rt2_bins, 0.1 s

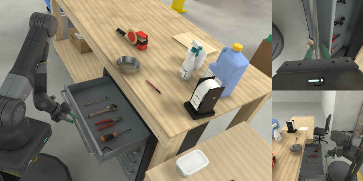R 213 268 70, 57 32 -75, 54 54 64, 29. Camera 618 -470 1097, -8 73 -67, 96 24 15

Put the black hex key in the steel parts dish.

0 126 127 131 128 128 128 188
